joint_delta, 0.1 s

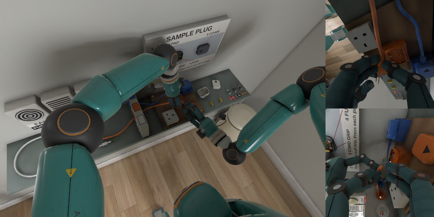R joints 85 52 -124 132 -34 -92 -63, 456 -133 85, 96 26 -13, -8 -21 -97, 22, tips 0 -20 145, 12 18 146, -12 19 146. L joints 105 18 -93 58 -59 70 32, 492 -103 85, -14 -24 -96, 92 -38 -4, 2, tips 0 12 145, 12 -5 147, -12 -9 146. Torso joints 481. Base. Camera 212 94 633, 43 -21 -88, -35 -93 5

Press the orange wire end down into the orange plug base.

R519523503518536536505505t500496500i500505500m500504500 L504517491534490470547498t500477487i500519490m500516492
